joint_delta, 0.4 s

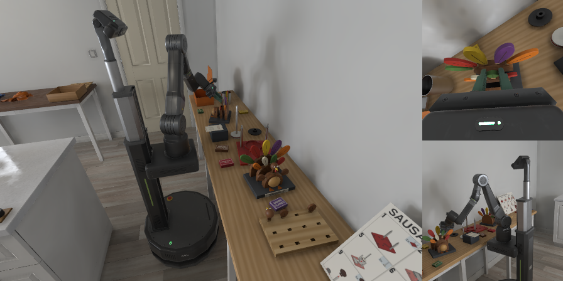R joints -66 35 103 -63 46 140, 420 395 173, 68 -4 -74, -34 -90 -26, 27. Torso joints 455. Base. Camera 107 -1051 744, 13 84 -53, 98 -19 -5

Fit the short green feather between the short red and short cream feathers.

R502502502496497503473 B500500500
